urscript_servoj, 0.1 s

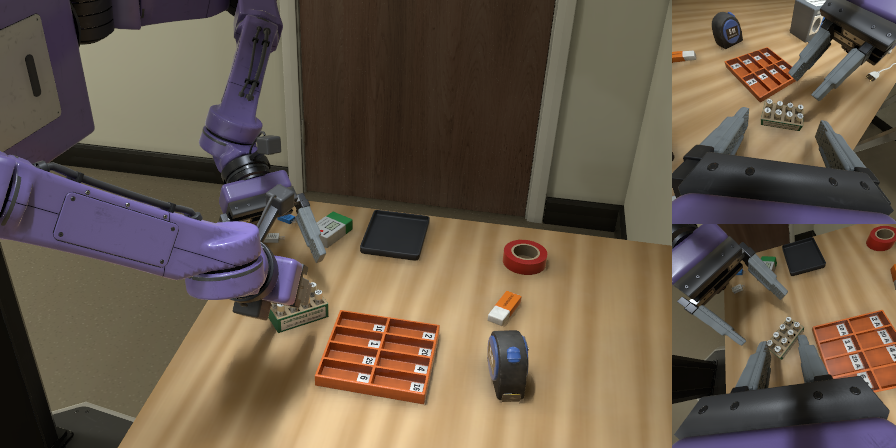R joints 115 24 42 92 6 -39 101, 517 1 879, -4 71 -71, 100 6 0, 40. L joints 85 60 67 131 3 38 62, 480 72 863, 63 -55 -54, -66 -75 0, 94. Torso joints 700. Camera 877 -688 1486, -32 77 -55, 93 38 -1
servoj([2.0034, 0.4149, 0.7307, 1.6141, 0.1112, -0.6874, 1.7650]) # right
rq_move(147) # right
servoj([1.4920, 1.0436, 1.1756, 2.2806, 0.0563, 0.6714, 1.0794]) # left
rq_move(0) # left
set_torso([0.700])

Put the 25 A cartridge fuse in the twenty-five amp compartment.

servoj([2.0098, 0.4064, 0.7314, 1.6356, 0.1082, -0.6614, 1.7656]) # right
rq_move(209) # right
servoj([1.4666, 1.0264, 1.1802, 2.2564, 0.0303, 0.6644, 1.0963]) # left
